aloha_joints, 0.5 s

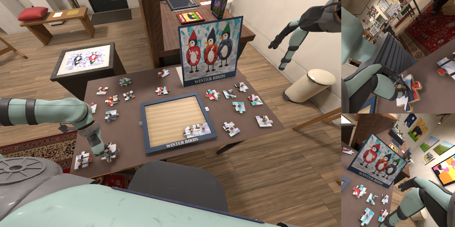R joints 92 80 -55 117 -134 102 -152, 502 -247 315, 0 0 -100, 100 0 0, 81, tips 13 -10 103, 18 89 104, 3 90 105. L joints 40 103 -68 138 134 -70 -91, 191 294 49, 0 0 -100, 76 65 0, 5, tips 13 -29 105, 20 -47 105, 5 -46 106. Torso joints 221. Camera 143 -6 529, 48 12 -87, 18 -98 -4
[0.693, 1.803, -1.179, 2.411, 2.331, -1.226, -1.582, 0.06, 0.013, -0.029, 0.105, 0.020, -0.047, 0.105, 0.005, -0.046, 0.106, 1.611, 1.394, -0.965, 2.049, -2.340, 1.780, -2.648, 1.00, 0.013, -0.010, 0.103, 0.018, 0.089, 0.104, 0.003, 0.090, 0.105, 0.221]

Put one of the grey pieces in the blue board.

[0.968, 1.475, -1.153, 2.372, 2.359, -1.355, -1.121, 0.00, 0.013, -0.040, 0.102, 0.019, -0.042, 0.104, 0.005, -0.042, 0.104, 1.614, 1.395, -0.964, 2.048, -2.338, 1.782, -2.650, 1.00, 0.013, -0.010, 0.103, 0.018, 0.089, 0.104, 0.003, 0.090, 0.105, 0.220]
